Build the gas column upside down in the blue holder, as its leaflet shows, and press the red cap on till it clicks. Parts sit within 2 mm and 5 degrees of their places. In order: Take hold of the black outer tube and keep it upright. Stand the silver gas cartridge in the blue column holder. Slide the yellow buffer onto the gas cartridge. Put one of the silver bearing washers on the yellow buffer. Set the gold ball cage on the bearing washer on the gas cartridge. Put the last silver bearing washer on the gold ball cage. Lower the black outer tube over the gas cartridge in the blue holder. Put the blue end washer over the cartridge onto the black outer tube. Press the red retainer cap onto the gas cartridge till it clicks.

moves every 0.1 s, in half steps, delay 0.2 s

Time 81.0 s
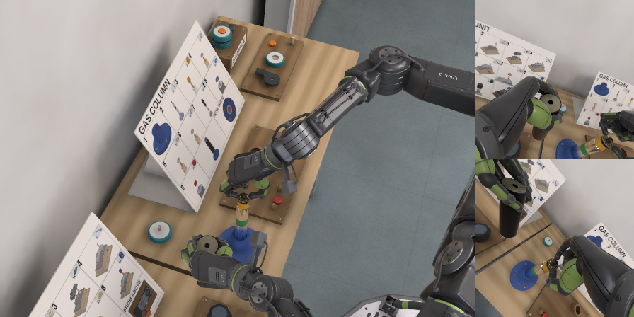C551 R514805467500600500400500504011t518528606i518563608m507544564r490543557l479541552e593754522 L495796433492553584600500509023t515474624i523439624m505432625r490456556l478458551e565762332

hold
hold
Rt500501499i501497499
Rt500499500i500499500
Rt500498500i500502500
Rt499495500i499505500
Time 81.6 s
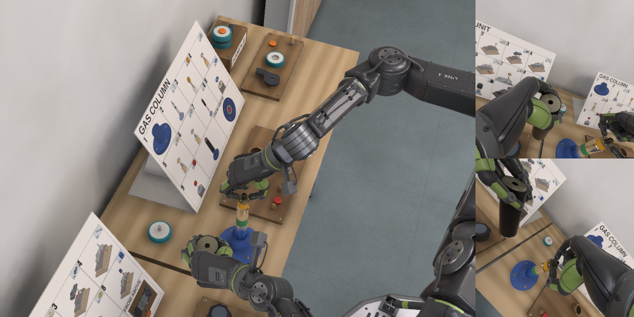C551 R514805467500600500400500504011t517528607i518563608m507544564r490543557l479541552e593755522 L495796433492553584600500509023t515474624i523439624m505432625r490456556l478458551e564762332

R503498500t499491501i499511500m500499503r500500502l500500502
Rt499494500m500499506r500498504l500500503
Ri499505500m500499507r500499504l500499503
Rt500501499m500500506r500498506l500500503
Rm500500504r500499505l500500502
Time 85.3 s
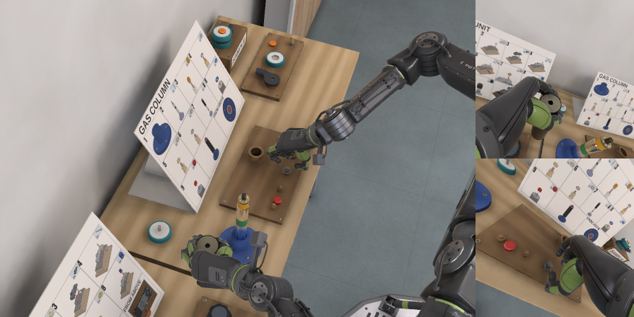C551 R546846522500600500406500533022t516521606i516573608m507543574r490540566l479539559e629774557 L495796433492553584600500509024t514474624i523439624m505432625r490456556l478458551e565762331

R503510500
R502502501
hold
hold
Rt501505500i501495500
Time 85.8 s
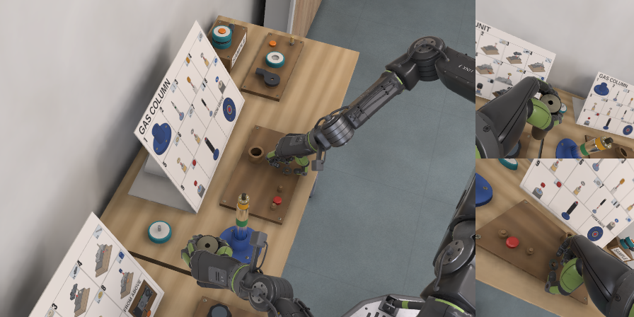C551 R546850522500600500406500533022t516521606i516573608m507543574r490540566l479539559e629777556 L495796433492553584600500509023t514474624i523439624m505432625r490456556l478458551e565762332

hold
Ri501494500
Ri500495500
Ri500495500
Rt500501500i501495500 Lt499476493
Rt500503500i501495500
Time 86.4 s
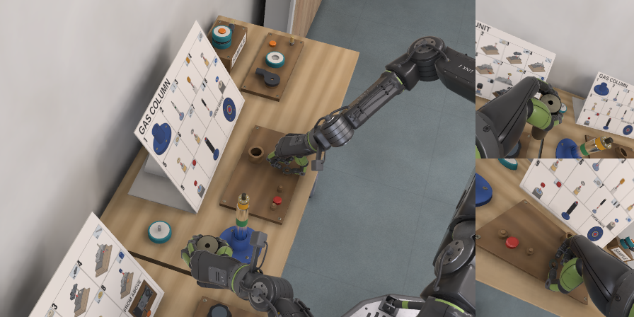C551 R546850522500600500406500533014t517526606i517567608m507543574r490540566l479539559e629777556 L495796433492553584600500509023t514474624i523439624m505432625r490456556l478458551e565762332

Rt500504500i501495500
Rt500500499i500499499
Rt500503498i500496497m500500499r500500498l500500499
Rm500500497r500500497l500500497
R503490500t501504499i501495498
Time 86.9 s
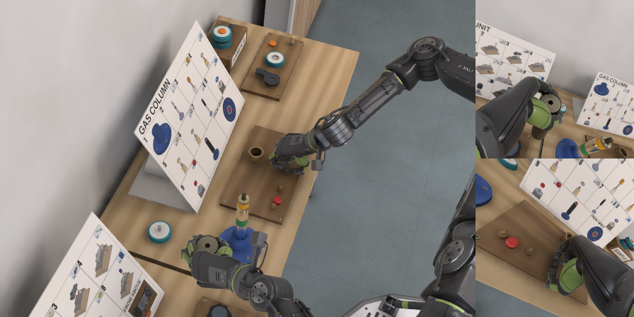C551 R546850522500600500406500533011t517527607i518563609m507543574r490540566l479539559e629777556 L495796433492553584600500509023t514474624i523439624m505432625r490456556l478458551e565762332

R503476500m500500497r500500497
R501464498t500503498m500500497r500500497l501501498
R498454493m500500497l501501498
R490446480500496500500m500500497r500500497l500501498e483468500
R482440464500494500500
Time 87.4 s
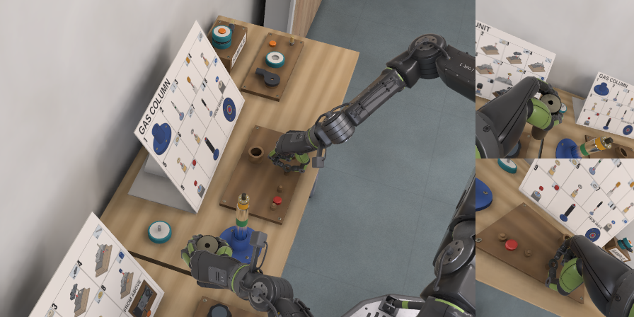C551 R546846521500600500406500534010t518528607i518563609m507543570r490540562l479540556e629775557 L495796433492553584600500509023t514474624i523439624m505432625r490456556l478458551e565762332

R474436451500492500500t499503498m500500497r500501498l500500498
R468434439500490500500
R462430433500490500500
R462430430500490500500m500501499r499501499l500501499e443462463
R462430430500488500500
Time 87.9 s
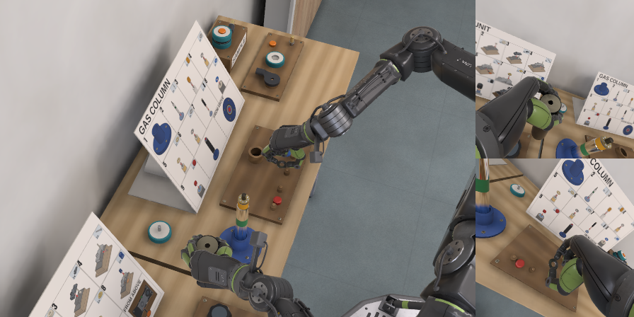C551 R540830511500600500404500528010t518528607i518563609m507543566r490541559l479541553e621767554 L495796433492553584600500509023t514474624i523439624m505432625r490456556l478458551e565762331

R462430430500488500500
R460428429500488500500
R462430430500490500500
R462430430499490502500e454464444
R462430430499488502500e456460438
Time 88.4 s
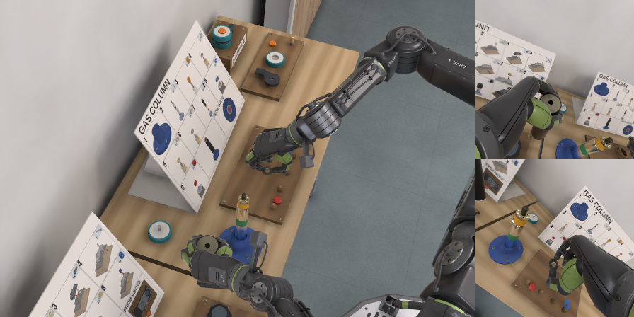C551 R528811491500600500401500517011t518528607i518563609m507544565r490542558l478542552e606758542 L495796433492553584600500509023t514474624i523439624m505432625r490456556l478458551e565762331

R464436434500488500500 Lt500476492
R469444438499490502500
R475464449499492502500
R483482465
R492498484500498503500
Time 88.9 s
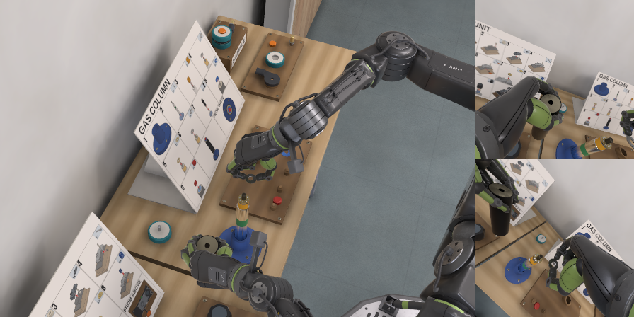C551 R517794472500600500400500507011t518528607i518563609m507544565r490542558l478542552e596748526 L495796433492553584600500509023t515474624i523439624m505432625r490456556l478458551e565762332

R500508497
R503508502
R504500501500500500500
R504498501
hold
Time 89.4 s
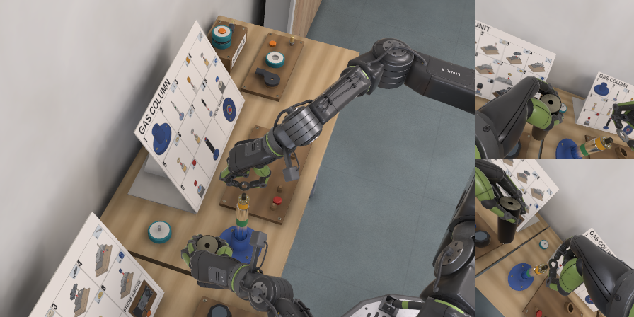C551 R514793467500600500400500505011t518528607i518563609m507544565r490542558l478542552e593749521 L495796433492553584600500509023t515474624i523439624m505432625r490456556l478458551e564762332

hold
hold
hold
R504506501
R504518501
R503526500
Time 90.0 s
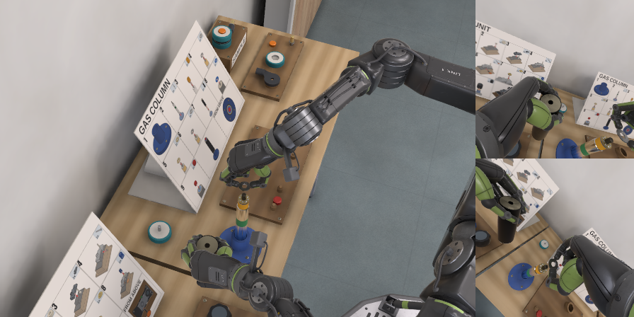C551 R514794467500600500400500504011t518528607i518563609m507544565r490542558l478542552e593749521 L495796433492553584600500509023t515474624i523439624m505432625r490456556l478458551e564762332

R503526500
R503518500
R504512501
R503508502
R503508502
